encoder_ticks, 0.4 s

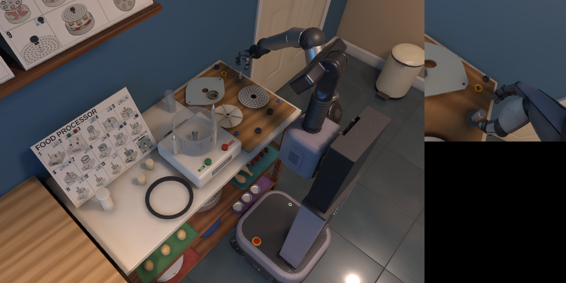R joints 147 14 -9 98 16 -11 -15, 577 -260 107, 4 16 -99, 97 -25 0, 42, tips 13 12 104, 19 67 105, 6 67 105, -8 34 55. Torso joints 628. Base. Camera -237 811 1257, 42 -44 -80, -72 -69 0
3724,2203,1940,3159,2232,1924,1882,42,13,12,104,19,67,105,6,67,105,-8,34,55,628,0,0,2048

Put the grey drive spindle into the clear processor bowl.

3687,2064,1889,3159,2248,1929,1939,42,13,12,104,19,67,105,6,66,105,-9,33,55,628,0,0,2048
